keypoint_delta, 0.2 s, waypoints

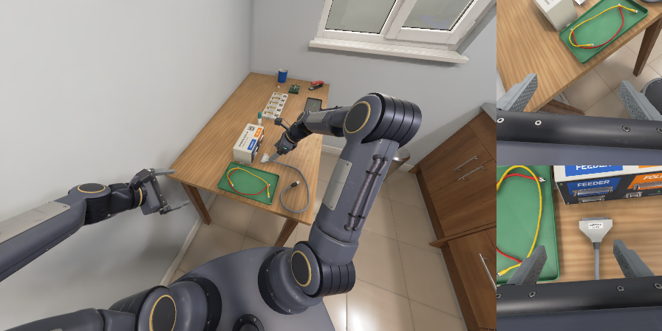R 125 575 549, -44 88 17, 35 0 94, 89. L -236 476 291, 47 66 59, 50 35 -79, 110. Camera 692, 0 78 63, 100 0 0

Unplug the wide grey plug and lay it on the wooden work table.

R503490494500499500500500500 L500500500
